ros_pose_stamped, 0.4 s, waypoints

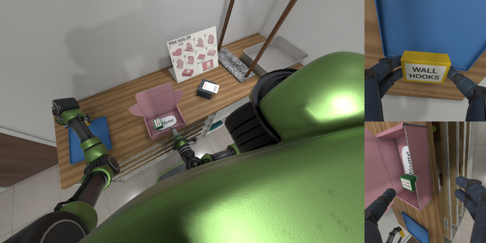R 300 -101 921, 64 0 -77, -76 8 -64, 97, tips 0 -58 145, 12 56 147, -12 56 147. L 671 364 899, 26 1 -97, -4 100 0, 64, tips 0 41 145, 12 -41 147, -12 -41 147. Base. Camera 87 -30 1593, 38 -21 -90, -48 -87 0
right_pose: {position: {x: 0.3000, y: -0.1009, z: 0.9211}, orientation: {x: -0.638, y: 0.690, z: -0.234, w: 0.250}}
right_gripper: {position: 0.0970}
right_thumb: {thumb_x: 0.0000, thumb_y: -0.0578, thumb_z: 0.1454}
right_index: {index_x: 0.0115, index_y: 0.0565, index_z: 0.1468}
right_middle: {middle_x: -0.0115, middle_y: 0.0563, middle_z: 0.1465}
left_pose: {position: {x: 0.6710, y: 0.3639, z: 0.8993}, orientation: {x: -0.018, y: 0.991, z: 0.005, w: 0.132}}
left_gripper: {position: 0.0641}
left_thumb: {thumb_x: 0.0000, thumb_y: 0.0405, thumb_z: 0.1451}
left_index: {index_x: 0.0115, index_y: -0.0408, index_z: 0.1466}
left_middle: {middle_x: -0.0115, middle_y: -0.0406, middle_z: 0.1466}
base: {forward: 0.0000, left: 0.0000, turn_left: 0.000}

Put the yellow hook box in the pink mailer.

right_pose: {position: {x: 0.3002, y: -0.1007, z: 0.9211}, orientation: {x: -0.638, y: 0.690, z: -0.233, w: 0.250}}
right_gripper: {position: 0.0977}
right_thumb: {thumb_x: 0.0000, thumb_y: -0.0582, thumb_z: 0.1454}
right_index: {index_x: 0.0115, index_y: 0.0568, index_z: 0.1468}
right_middle: {middle_x: -0.0115, middle_y: 0.0566, middle_z: 0.1465}
left_pose: {position: {x: 0.6281, y: 0.2692, z: 0.9052}, orientation: {x: 0.173, y: 0.978, z: -0.049, w: 0.104}}
left_gripper: {position: 0.0496}
left_thumb: {thumb_x: 0.0000, thumb_y: 0.0279, thumb_z: 0.1435}
left_index: {index_x: 0.0115, index_y: -0.0291, index_z: 0.1456}
left_middle: {middle_x: -0.0115, middle_y: -0.0289, middle_z: 0.1455}
